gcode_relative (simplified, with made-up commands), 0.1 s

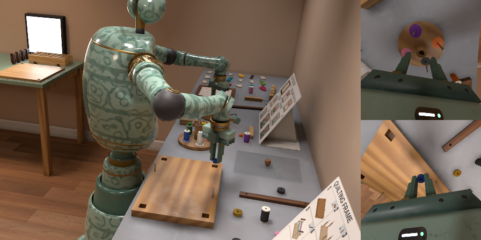R 308 -383 133, 0 -2 -100, 64 -77 1, 18. L 538 334 91, -1 0 -100, -51 86 1, 49. Base. Camera -117 -1552 778, 22 90 -38, 98 -21 6

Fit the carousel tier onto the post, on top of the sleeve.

T1 G91 G1 X3.2 Y23.3 Z0.1 A-0.1 B0.1 C1.3 S14.0
